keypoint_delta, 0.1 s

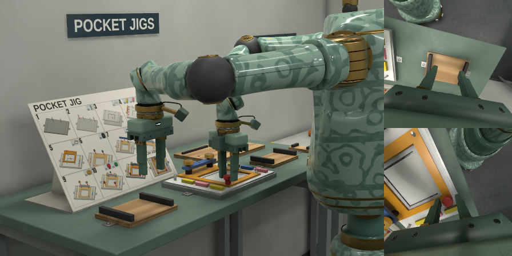R 92 429 1548, 0 100 0, 62 0 -78, 34. L -102 353 1356, 0 100 0, -63 0 -78, 50. Base. Camera 479, 0 19 98, 100 2 0

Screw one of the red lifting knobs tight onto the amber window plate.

R499500500484501478518501522 L500500500 B500500500
